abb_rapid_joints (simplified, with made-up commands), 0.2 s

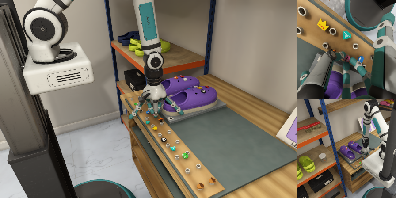R joints 12 41 132 -1 7 -80, 406 -70 35, 0 0 -100, 35 94 0, 17, tips 0 -16 148, 110 -36 132, 10 13 148, -10 14 147, -113 -37 129. Torso joints 824. Base. Camera 84 -767 541, 34 80 -49, 91 -41 -5
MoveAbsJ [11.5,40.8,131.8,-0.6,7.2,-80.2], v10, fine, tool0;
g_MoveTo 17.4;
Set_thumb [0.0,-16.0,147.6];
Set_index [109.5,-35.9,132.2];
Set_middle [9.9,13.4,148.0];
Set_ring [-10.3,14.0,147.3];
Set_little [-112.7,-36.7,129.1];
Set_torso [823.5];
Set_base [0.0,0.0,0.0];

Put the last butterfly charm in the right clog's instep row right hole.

MoveAbsJ [11.5,40.9,131.8,-0.7,7.1,-80.2], v10, fine, tool0;
g_MoveTo 2.0;
Set_thumb [0.0,-11.0,144.6];
Set_index [109.5,-34.9,132.1];
Set_middle [6.9,9.4,145.0];
Set_ring [-8.3,12.1,145.3];
Set_little [-107.7,-34.7,134.1];
Set_base [-0.1,-0.1,0.0];
